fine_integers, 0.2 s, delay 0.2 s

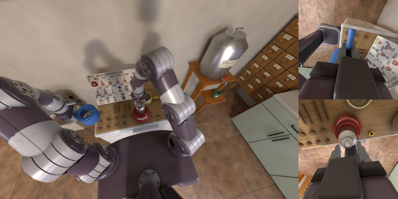R 402 -27 232, -1 0 -100, 2 -100 0, 52. L 351 390 288, 0 0 -100, 100 1 0, 18. Base. Camera 11 -13 888, 52 -12 -84, -22 -98 0
40230,-2750,23173,31409,305,-117,5208,35079,38994,28829,22139,22258,49,1800,0,0,0

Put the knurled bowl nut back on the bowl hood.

38116,-8928,24709,31156,4102,-58,5208,35052,38963,28895,22132,22251,52,0,-1,-8,-2
